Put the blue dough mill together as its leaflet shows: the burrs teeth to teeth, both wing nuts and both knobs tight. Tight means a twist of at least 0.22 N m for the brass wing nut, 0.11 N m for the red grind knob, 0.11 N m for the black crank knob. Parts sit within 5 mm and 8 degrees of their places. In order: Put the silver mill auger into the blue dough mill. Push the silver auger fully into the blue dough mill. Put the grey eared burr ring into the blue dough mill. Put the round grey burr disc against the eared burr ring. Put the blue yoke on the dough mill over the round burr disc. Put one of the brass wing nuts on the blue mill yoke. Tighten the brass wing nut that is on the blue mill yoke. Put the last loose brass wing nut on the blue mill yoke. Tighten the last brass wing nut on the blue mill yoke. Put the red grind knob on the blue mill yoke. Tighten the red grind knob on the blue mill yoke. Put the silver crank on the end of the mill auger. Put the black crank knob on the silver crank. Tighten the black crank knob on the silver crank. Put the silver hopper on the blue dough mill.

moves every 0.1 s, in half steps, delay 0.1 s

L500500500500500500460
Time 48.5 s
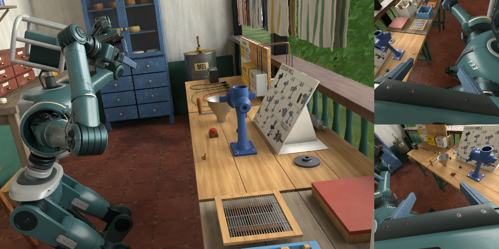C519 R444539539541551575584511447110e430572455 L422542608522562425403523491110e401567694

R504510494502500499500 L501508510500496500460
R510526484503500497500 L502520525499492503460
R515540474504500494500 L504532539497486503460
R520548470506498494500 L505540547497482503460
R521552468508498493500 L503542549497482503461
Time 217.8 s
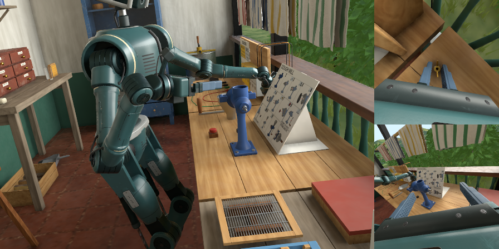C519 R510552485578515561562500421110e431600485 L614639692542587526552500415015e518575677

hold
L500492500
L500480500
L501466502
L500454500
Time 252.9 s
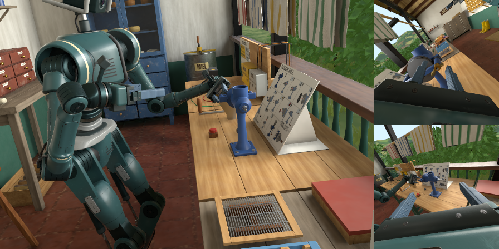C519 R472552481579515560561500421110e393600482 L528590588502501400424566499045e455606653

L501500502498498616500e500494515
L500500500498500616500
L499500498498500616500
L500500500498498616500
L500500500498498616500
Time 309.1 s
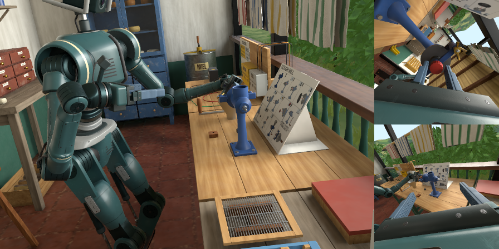C519 R472552481579515560561500421110e393600482 L543591589503501400570429501040e468600652

L500500500499500609500
L500500500499500601500e501496510
L500500500498500566500
hold
L500500500499500504500
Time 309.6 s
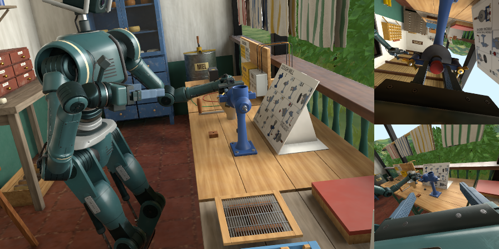C519 R472552481579515560561500421110e393600481 L543591589502501400600498502040e468599654

L500500500500500500479
hold
hold
hold
L502500499500500494500
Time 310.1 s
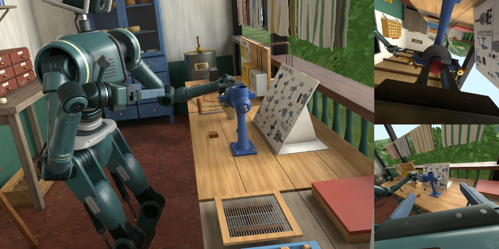C519 R472552481579515560561500421110e393600481 L543591589502501400600500502030e468599654

L502500499502500455500
L502500499502500413500
L502500499502500390500
L502500499501500386500e498504482
L502500499502500384500
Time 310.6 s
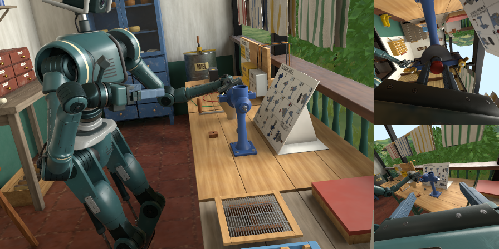C519 R472552481579515560561500421110e393600481 L543591589502501400588452502030e468599653

L502500499502500384500
L502500499503500386500
L502500499503500386500e501504485
L502500499503500386500
L502500499502500384500
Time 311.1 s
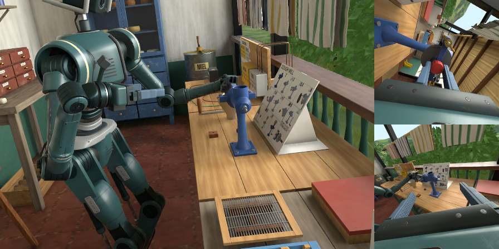C519 R472552481579515560561500421110e393600482 L543591589503500400505400500030e468600650

L502500499504500383500
L500500500502500390500e501502489
L498500501502500428500
L498502501500500468500
hold
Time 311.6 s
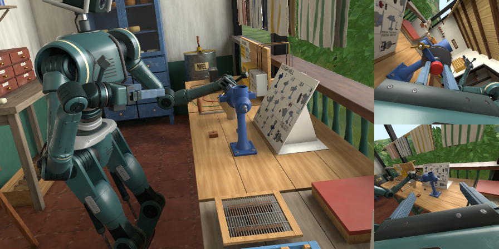C519 R472552481579515560561500421110e393600482 L543590589503501400425434497030e468601647

hold
L500502500501502497515
L500502500501502497513
L500500500
hold
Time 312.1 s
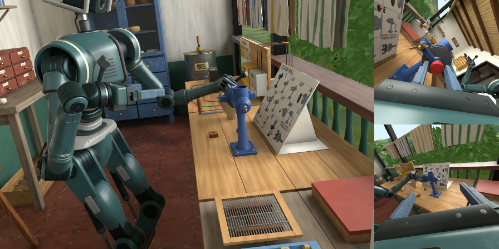C519 R472552481579515560561500421110e393600482 L543591589502501400424435498043e468601647

L498498501
L499498509
L500498521
L499492536
L496482547499498498500
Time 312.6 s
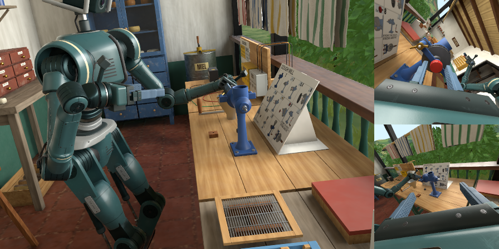C519 R472552481579515560561500421110e393600482 L543590592502501400424435498043e468601648

L491466556502496493500
L484458560505496490500
L473450561507494483500e478502535
L464448558509490476500
L456446554512488471500
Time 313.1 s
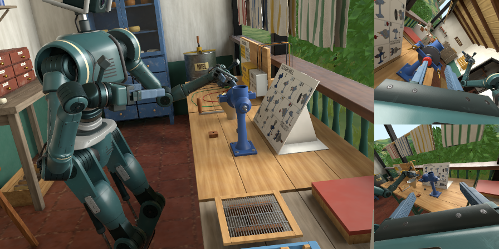C519 R472552481579515560561500421110e393600482 L538579608508505400417446490043e463601659

L452446553513488469500
L452444553512486467500
L452446553512486467500
L450444554512488467500e466502526
L452444553513488469500
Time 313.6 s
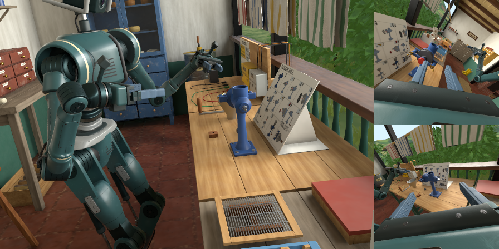C519 R472552481578515560561500421110e393600482 L526566621522512403408471475043e454601667

L453446551511488469500
L456450546510488472500
L464460539509490476500
L476470529507494483500
L488484514503498491500
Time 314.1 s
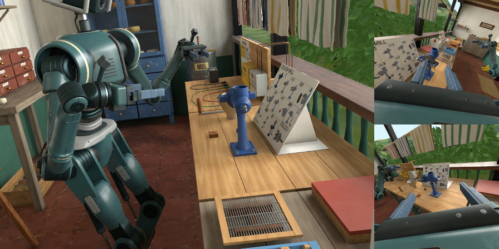C519 R472552481579515560561500421110e393600482 L515553633536515408407499464043e447600673

L496494506
hold
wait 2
B501501502
B500503509
B500507520
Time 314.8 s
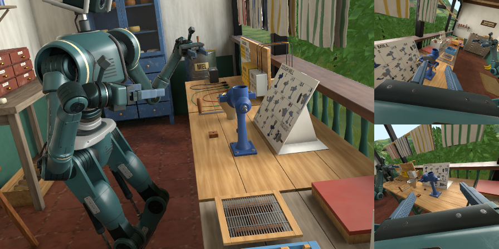C519 R472552481578515560561500421110e394600482 L514552634536515408407500464043e447600674

B499510532
B500514542
B499517551
B499520560
B498522568
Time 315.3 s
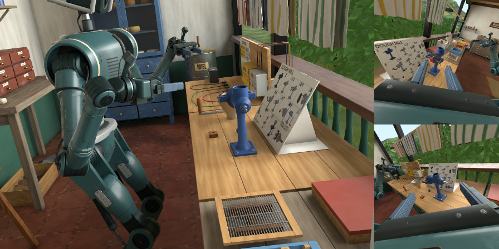C519 R485552496571515569570500429110e407600487 L509552653547515413412500453043e437600684

B498524573
B498525577
B498526581
B497527584
B497527584
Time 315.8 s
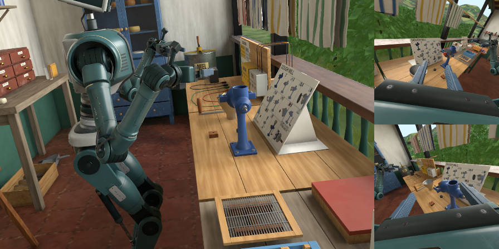C519 R507552534550515585586500450110e434600505 L488552692568515428428500431043e411600703

B498527583
B498526580
L501500497 B498525576
B498523570
B498520563
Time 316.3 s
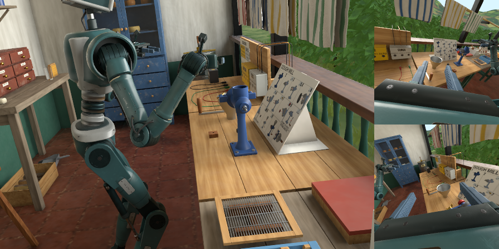C519 R518552586520515597598500480110e460600537 L451552729587515454453500412043e371600715

B499517556
B499515547
B500512537
B500509526
B500505515
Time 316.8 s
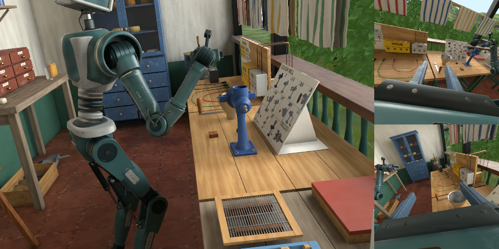C519 R518552613504515599600500496110e467600552 L428552743594515469468500405043e354600716

hold
hold
hold
hold
hold
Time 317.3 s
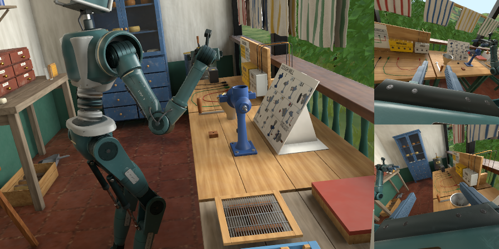C519 R517552616502515599600500498110e468600555 L424552744595515471471500404043e351600716

R500506513497506503460
R500514527492512507460
R501524544487518511460
R503530554483522514460
R503534560482524516460
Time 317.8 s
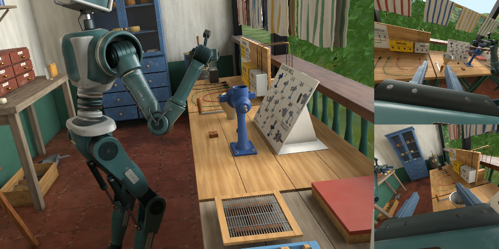C519 R517555622508521598600504491088e467601555 L424552744595515471471500404043e351600716

R501534563480526517460
R499536563478528517467
R499536563478528517500e528492516
R501536563480528517500
R501536563480528517500
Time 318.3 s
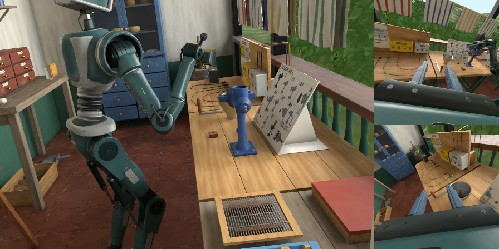C519 R517564638525541588593515467043e470599555 L424552744595515471471500404043e351600716

R499536561478528517500
R499536561478526517500
R501536561480526517500
R501536561480528517500
R496534560478528517500e543482576
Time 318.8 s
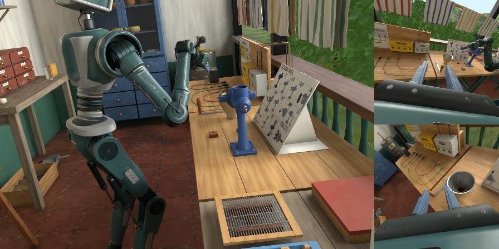C519 R517574654537560571579519442037e482597569 L424552744595515471471500404043e351600716

R496534560478526517500e549468566
R498536559480526517500e549458562
R496536560480528517500e544456566
R494536561478528517500e540454571
R494536561479526519500e532452574
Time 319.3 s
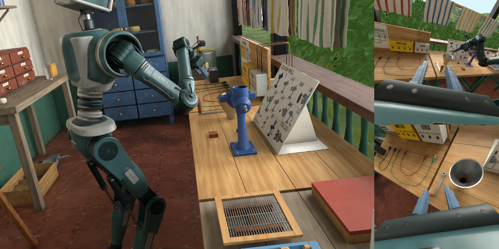C519 R516584671542579544557515419037e495586591 L424552744595515471471500404043e351600716

R497538558481526519500e525454570
R502544552481526519500e518456563
R512556544483528518500e512460551
R522568535485528519500e508466539
R531582526488530521500e509468529
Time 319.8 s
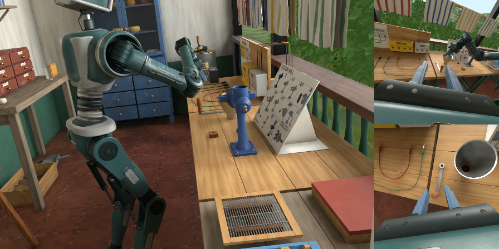C519 R517594684537590522536508407037e499577605 L424552744595515471471500404043e351600716

R540592519490530520500e510468524
R543594518492528520500e503474528
R541586516493526519500
R533570512495522516500
R524554509497516511500
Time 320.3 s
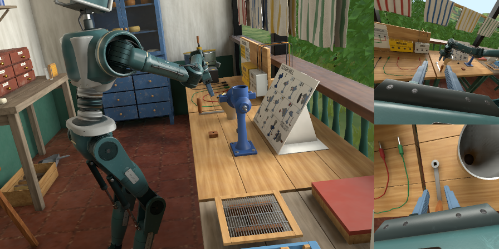C519 R526617689524597503509501400037e499570614 L424552744595515471471500404043e351600716

R513530506500508506500
hold
R500500500500500500500
R500500500
hold
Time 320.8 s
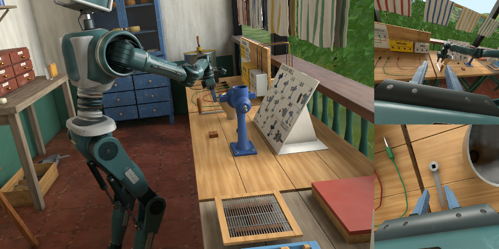C519 R530624690519598500501500400037e497570619 L424552744595515471471500404043e351600716

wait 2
R500512500
R500526500
R500540500499500498500
R502544499501498497500
R502546499501498497500
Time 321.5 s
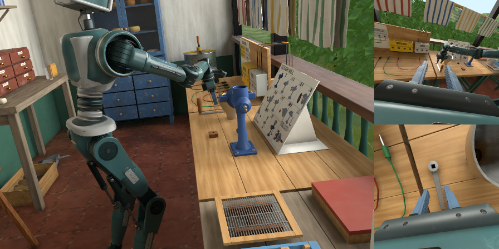C519 R530629690519598500501499400037e496571619 L424552744595515471471500404043e351600716

R504542499
R503538501
R504530501
R502520499
R502512499
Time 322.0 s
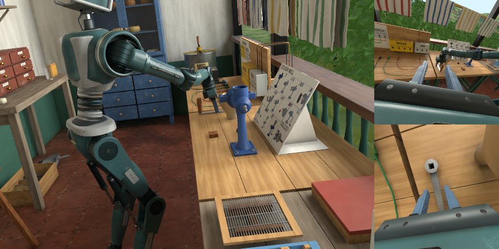C519 R530639690520598500502500400037e493574620 L424552744595515471471500404043e351600716

hold
hold
hold
R500502500500500500471
hold
hold
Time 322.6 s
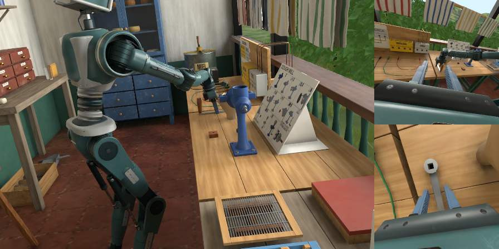C519 R531640690520598500502500400034e493574621 L424552744595515471471500404043e351600716

hold
hold
hold
R501496502
R499490503
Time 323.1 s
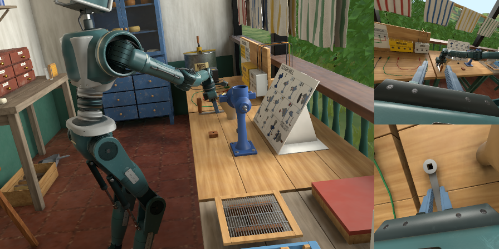C519 R531640690520598500502500400017e493574621 L424552744595515471471500404043e351600716

R497478503
R494466502
R493460504
R489456506500500500500
R487460506
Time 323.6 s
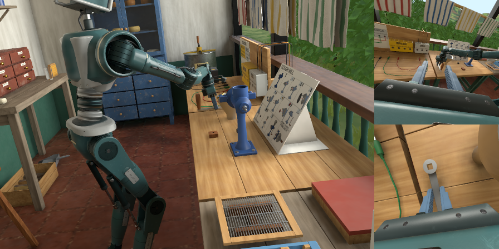C519 R529634691521598500502500400017e494573620 L424552744595515471471500404043e351600716

R489468506
R493480504
hold
hold
R500498500
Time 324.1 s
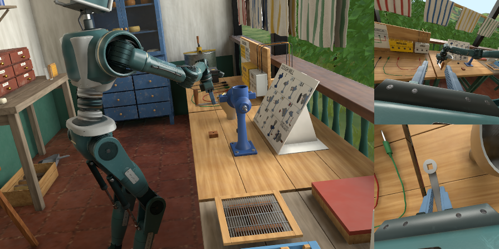C519 R528628692521598500502500400017e496571620 L424552744595515471471500404043e351600716

hold
R499490496502498499500
R495476491506492498500
R492458482511486496500
R488442476517482494500
R486432471520478491500
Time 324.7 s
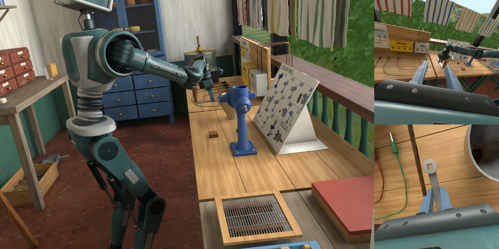C519 R527622690523597508509506401017e498572614 L424552744595515471471500404043e351600716

R484426469522474491500
R483420468522474491500
R483418468522474491500e516496426
R483420466522474491500
R483420468522472491500
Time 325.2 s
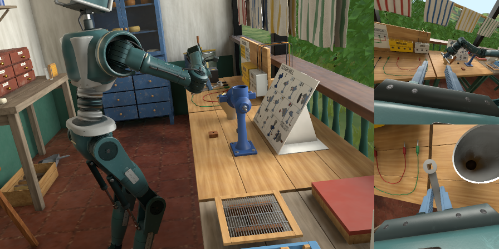C519 R523602682527590533532523408017e504572593 L424552744595515471471500404043e351600716

R483418468522472491500
R481418468522472491500
R481420468524474490500
R481418468524474490500
R481418466522474491500
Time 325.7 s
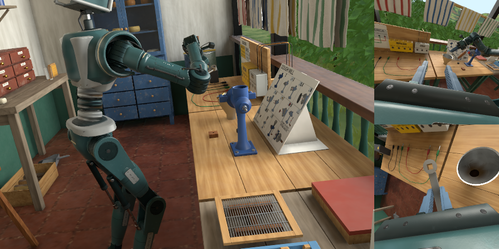C519 R519581673524578557555537425017e506568575 L424552744595515471471500404043e351600716

R481418466522474489500
R481420468522474489500
R481424468522476491500
R483434472518478492500
R487448479515482493500
